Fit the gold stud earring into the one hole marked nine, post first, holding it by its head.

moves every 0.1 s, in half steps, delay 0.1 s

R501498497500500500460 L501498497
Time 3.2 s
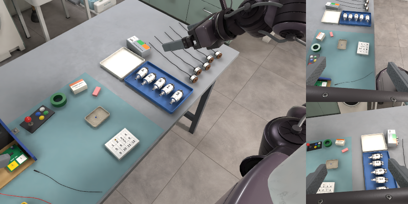C553 R521599382437563546562505578110e629590348 L433593297545564562579503439110e440572189

R497506493500498500460
R490518487500492500460e510496489
R481534478503484501500e515494476
R472554467503478501500
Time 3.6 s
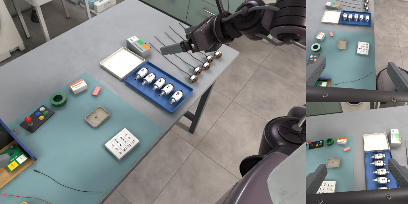C553 R519602380435563543558504581107e630589347 L433593297545564562579503439110e440572189

R464566459501472502460
R461574458501468502460
R468568464501472502460e499522503
R476554471500480500460e488552527
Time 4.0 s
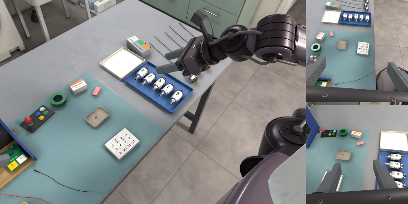C553 R511618372428562529540504591050e634589342 L433593297545564562579503439110e440572189

R480544476503482501470e484560527
R481542478503482501500e490538516
R479554472500478500500e493512510
R474574468500472500500
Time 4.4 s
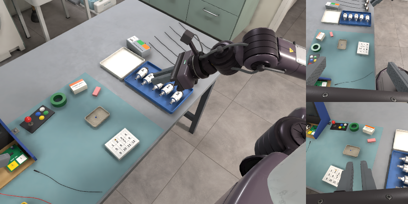C553 R506628367424562519526503596012e632599346 L433593297545564562579503439110e440572189

R473586464503470501500
R474588466503470501500
R474588468503468501500
R477588469500468500500
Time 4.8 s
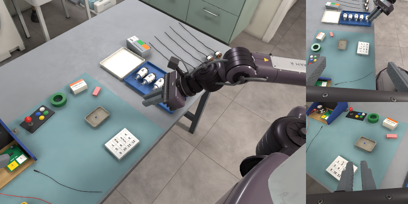C553 R499647360421561502504501600012e630598348 L433593297545564562579503439110e440572189

R481584471500470500500
R481578473503472501500
R486566478503476501500
R492552482500480500500
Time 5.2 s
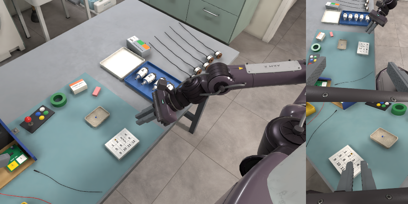C553 R495666354423561485481500598012e621598357 L433593297545564562579503439110e440572189

R494536487500488500500
R497522493501494502500
R500510496500496500500
R501502497
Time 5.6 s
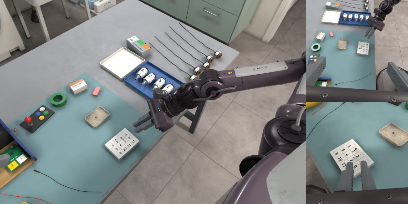C553 R493673352424561478473500596012e616600361 L433593297545564562579503439110e440572189

hold
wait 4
R501496497
R503496497
hold
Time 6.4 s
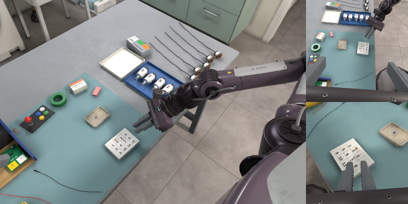C553 R493673352424561478472501596012e616600362 L433593297545564562579503439110e440572189

hold
R493500494
R483502492
R472504491 L501500497
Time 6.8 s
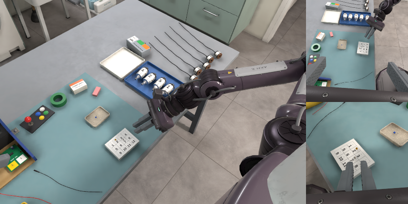C553 R493673351424561478472501596012e615600362 L433593297545564562579503439110e440572189

R462506489
R456510485
R453514484
R458518486
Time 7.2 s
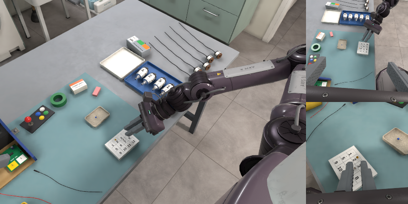C553 R485675349424561478472501596012e608603366 L433593297545564562579503439110e440572189

R466520487
R475520489e461508515
R483518492
R491514495
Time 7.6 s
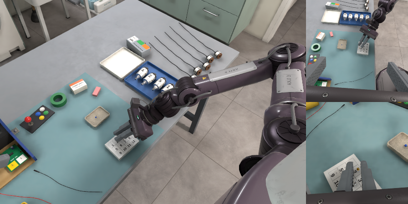C553 R476680347424561478472501596012e598606371 L433593297545564562579503439110e440572189

R497510497
hold
hold
hold
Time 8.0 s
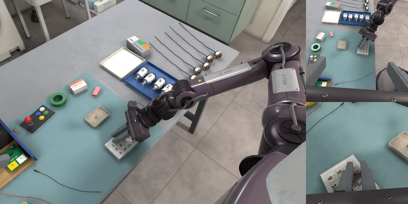C553 R475682346424561478472501596012e596607371 L433593297545564562579503439110e440572189

hold
hold
R502502499
R502504499
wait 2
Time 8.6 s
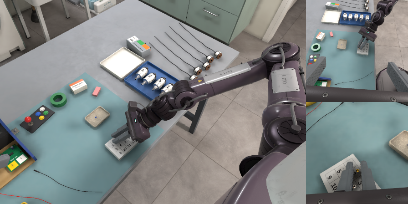C553 R475683346424561478472501596012e596607371 L433593297545564562579503439110e440572189

hold
R499498498501500502496
hold
hold
hold
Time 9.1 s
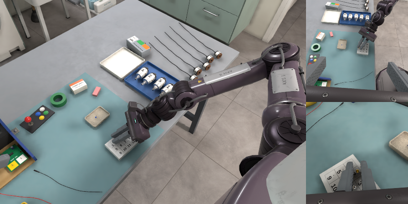C553 R475683346424561478472500596012e596607371 L433593297545564562579503439110e440572189

hold
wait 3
R502498499502500499497
hold
R502498499500500500500
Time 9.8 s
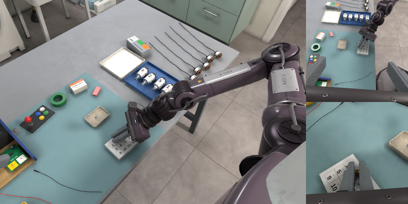C553 R475683346424561478472500596007e596607371 L433593297545564562579503439110e440572189

hold
hold
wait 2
R501498497500500500509
hold
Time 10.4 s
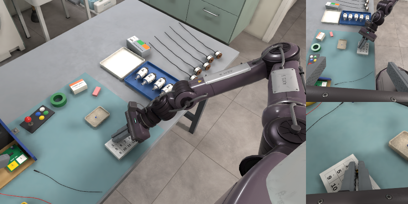C553 R475683346424561478472500596004e596607371 L433593297545564562579503439110e440572189

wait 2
R501498497500500500509
hold
R502498499500500500509
R502500499
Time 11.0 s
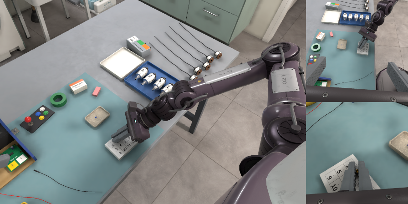C553 R475683346424561478472500596005e596607371 L433593297545564562579503439110e440572189

hold
hold
hold
R502494499
R502490499
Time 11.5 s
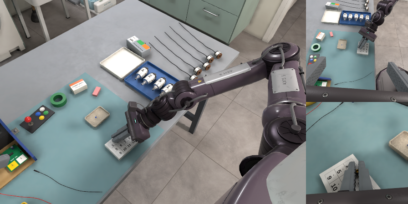C553 R475683346424561478472500596005e596607371 L433593297545564562579503439110e440572189

R501486497
R501484497
R502484499
R502486499
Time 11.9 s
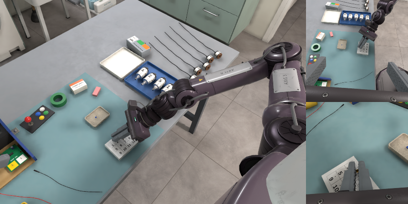C553 R475680346424561478472500596005e596607371 L433593297545564562579503439110e440572189

hold
R501496497
hold
hold
hold
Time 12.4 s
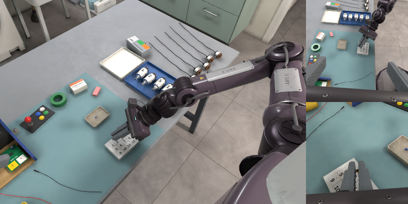C553 R475678346424561478472500596005e597606371 L433593297545564562579503439110e440572189

R505498491
R507498481
R513500470
R516504462
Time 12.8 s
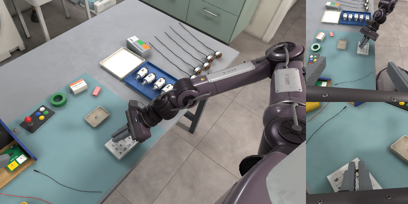C553 R476678344424561478472500596005e598606371 L433593297545564562579503439110e440572189

R514504463
R511502471
R509504481
R505504487
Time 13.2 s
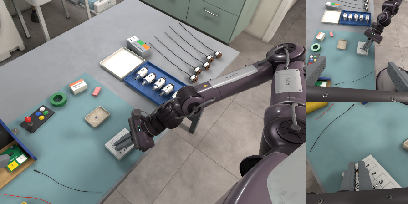C553 R478679337424561478472500596005e599607370 L433593297545564562579503439110e440572189

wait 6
R502500499
hold
R502502499
hold
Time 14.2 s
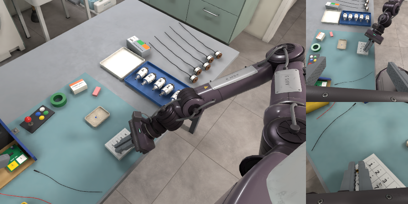C553 R479680336424561478472500596005e599607370 L433593297545564562579503439110e440572189

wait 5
R502500499
hold
hold
hold
R502500499
R502502499
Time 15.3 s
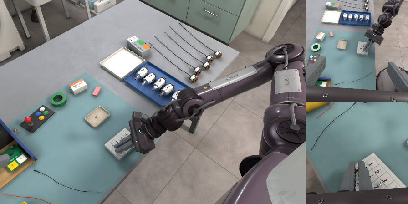C553 R479681336424561478472500596005e598607370 L433593297545564562579503439110e440572189

R502504499
R502506499
R501506497
R499504498
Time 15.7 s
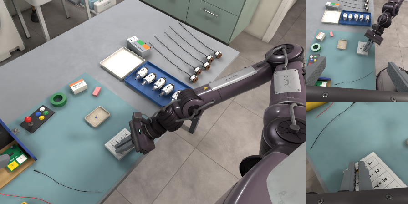C553 R479682336424561478472500596005e598607370 L433593297545564562579503439110e440572189

R499502498
R502502499
hold
hold
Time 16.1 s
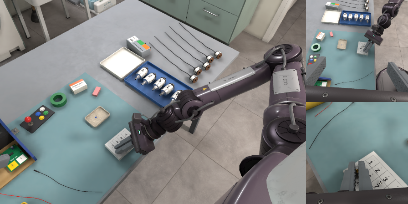C553 R479683336424561478472500596005e598608371 L433593297545564562579503439110e440572189

hold
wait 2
R501500497500500500510
R501500497500500500507
hold
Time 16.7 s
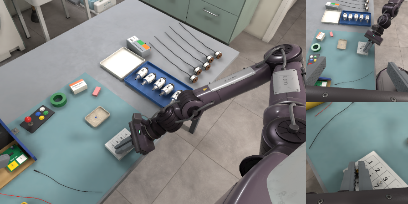C553 R479683336424561478472500596005e598608371 L433593297545564562579503439110e440572189

hold
hold
R502498499
R502492499
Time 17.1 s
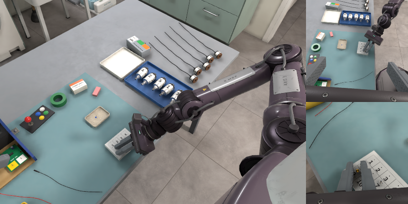C553 R479683336424561478472500596012e598608371 L433593297545564562579503439110e440572189

R502482499
R504468500
R512456501
R517448503
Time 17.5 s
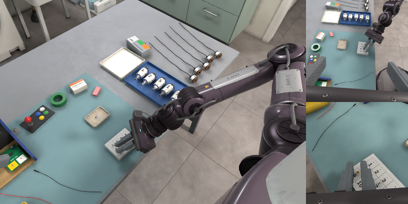C553 R479678336424561478472500596012e599607370 L433593297545564562579503439110e440572189

R524448505
R527456506
R527468506
R522476505
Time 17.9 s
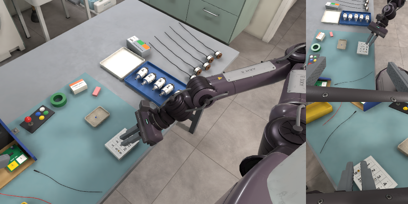C553 R485668337424561478472500596012e607603367 L433593297545564562579503439110e440572189

R515486504
R509494500
hold
hold
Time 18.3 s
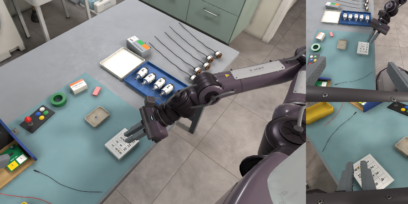C553 R487665338424561478472500596012e612601364 L433593297545564562579503439110e440572189

hold
hold
hold
hold
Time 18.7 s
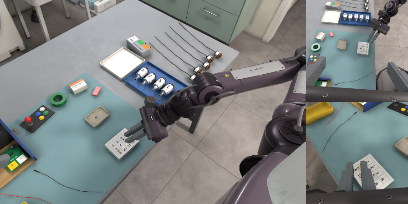C553 R487665338424561478472500596012e612601364 L433593297545564562579503439110e440572189

hold
hold
hold
hold
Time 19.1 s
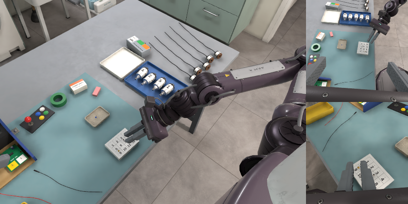C553 R487665338424561478472500596012e612601364 L433593297545564562579503439110e440572189

done
